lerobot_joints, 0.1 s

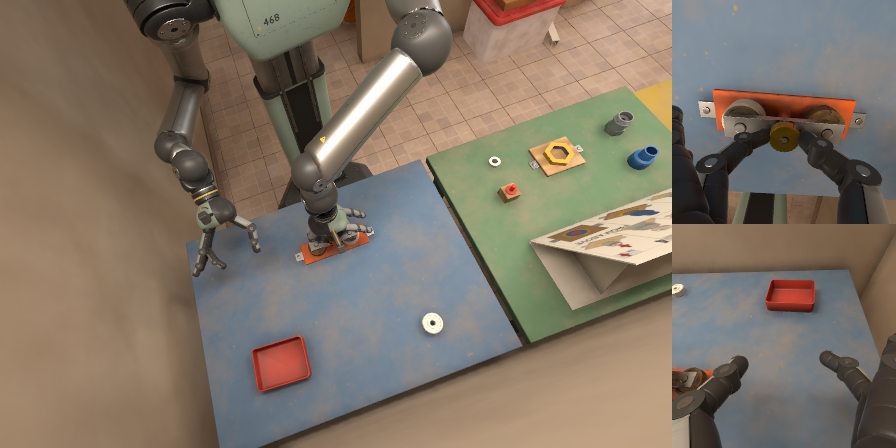R joints -34 4 33 136 -42 -38 123, 423 -363 147, 82 -2 -57, -3 -100 0, 72, tips 0 -46 145, 23 100 131, 0 44 146, -23 100 131. L joints 85 -14 -115 70 -66 3 -102, 460 -135 68, 0 0 -100, -14 -99 0, 25, tips 0 23 145, 23 -96 134, 0 -20 146, -23 -96 134. Torso joints 856. Base. Camera 799 -196 903, -40 9 -91, 45 88 -11
{"right_j1.pos": -34.2, "right_j2.pos": 3.8, "right_j3.pos": 32.8, "right_j4.pos": 135.6, "right_j5.pos": -41.6, "right_j6.pos": -37.7, "right_j7.pos": 123.1, "right_grip.pos": 57, "right_thumb_x.pos": 0.0, "right_thumb_y.pos": -45.7, "right_thumb_z.pos": 145.1, "right_index_x.pos": 23.0, "right_index_y.pos": 100.0, "right_index_z.pos": 131.5, "right_middle_x.pos": 0.0, "right_middle_y.pos": 43.6, "right_middle_z.pos": 146.4, "right_ring_x.pos": -23.0, "right_ring_y.pos": 100.0, "right_ring_z.pos": 131.5, "left_j1.pos": 85.1, "left_j2.pos": -14.4, "left_j3.pos": -114.6, "left_j4.pos": 69.7, "left_j5.pos": -66.1, "left_j6.pos": 3.4, "left_j7.pos": -102.0, "left_grip.pos": 20, "left_thumb_x.pos": 0.0, "left_thumb_y.pos": 22.6, "left_thumb_z.pos": 144.5, "left_index_x.pos": 23.0, "left_index_y.pos": -96.4, "left_index_z.pos": 134.3, "left_middle_x.pos": 0.0, "left_middle_y.pos": -20.0, "left_middle_z.pos": 146.2, "left_ring_x.pos": -23.0, "left_ring_y.pos": -96.2, "left_ring_z.pos": 134.3, "t1.pos": 856.3, "forward.pos": 0.0, "left.pos": 0.0, "turn_left.pos": 0.0}

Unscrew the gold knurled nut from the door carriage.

{"right_j1.pos": -34.3, "right_j2.pos": 3.8, "right_j3.pos": 32.8, "right_j4.pos": 135.7, "right_j5.pos": -41.6, "right_j6.pos": -37.7, "right_j7.pos": 123.1, "right_grip.pos": 57, "right_thumb_x.pos": 0.0, "right_thumb_y.pos": -45.5, "right_thumb_z.pos": 145.3, "right_index_x.pos": 23.0, "right_index_y.pos": 103.5, "right_index_z.pos": 128.1, "right_middle_x.pos": 0.0, "right_middle_y.pos": 43.9, "right_middle_z.pos": 146.4, "right_ring_x.pos": -23.0, "right_ring_y.pos": 103.5, "right_ring_z.pos": 128.1, "left_j1.pos": 81.5, "left_j2.pos": -13.3, "left_j3.pos": -109.0, "left_j4.pos": 68.2, "left_j5.pos": -70.9, "left_j6.pos": -1.5, "left_j7.pos": -76.3, "left_grip.pos": 8, "left_thumb_x.pos": 0.0, "left_thumb_y.pos": 12.5, "left_thumb_z.pos": 141.2, "left_index_x.pos": 23.0, "left_index_y.pos": -89.9, "left_index_z.pos": 138.9, "left_middle_x.pos": 0.0, "left_middle_y.pos": -2.6, "left_middle_z.pos": 140.0, "left_ring_x.pos": -23.0, "left_ring_y.pos": -89.1, "left_ring_z.pos": 138.9, "t1.pos": 856.3, "forward.pos": 0.1, "left.pos": 0.1, "turn_left.pos": 0.0}
